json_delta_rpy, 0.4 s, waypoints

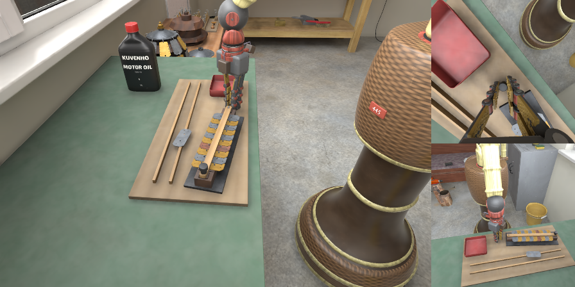R 585 -213 32, 0 0 -100, -51 86 0, 18. Camera 824 507 504, -18 -74 -65, -97 26 -2

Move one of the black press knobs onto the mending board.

{"arm": {"position": {"x": -1.0, "y": -0.7, "z": -2.2}, "rotation": {"roll": 0.1, "pitch": 0.0, "yaw": 0.0}, "grip": 0.25}}
